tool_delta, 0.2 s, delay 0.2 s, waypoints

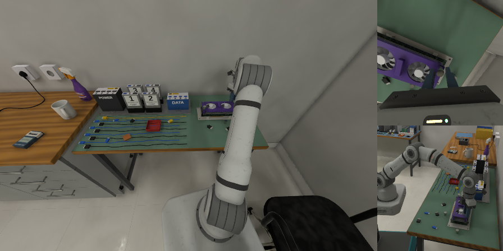R 302 495 722, 0 100 0, 86 0 50, 26. Camera 590, 0 72 69, 100 0 0

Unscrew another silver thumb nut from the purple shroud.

R500500500500500488475
